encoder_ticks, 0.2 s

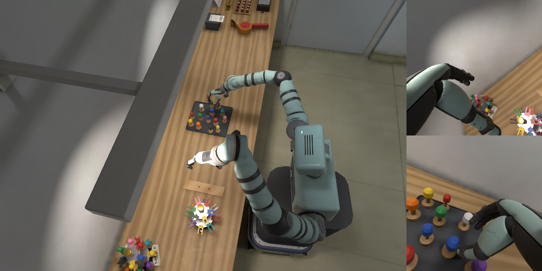R joints 63 98 -79 81 129 -29 21, 535 -546 119, 14 35 -93, 92 -38 -1, 41, tips 13 12 104, 18 66 105, 3 66 105. L joints 151 46 -82 49 149 -131 85, 488 109 640, 0 0 -100, -100 0 0, 81, tips 13 10 103, 18 -89 104, 3 -90 105. Torso joints 224. Base. Camera 405 470 1498, 11 -49 -87, -99 -11 -6
2762,3160,1151,2964,3514,1718,2288,41,13,12,104,18,66,105,3,66,105,3761,2567,1110,2607,3741,562,3010,81,13,10,103,18,-89,104,3,-90,105,224,0,0,2048

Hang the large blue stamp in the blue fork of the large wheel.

2762,3160,1151,2964,3514,1718,2287,41,13,12,104,18,66,105,3,65,105,3761,2567,1110,2607,3741,562,3010,81,13,10,103,18,-89,104,3,-90,105,224,0,0,2048
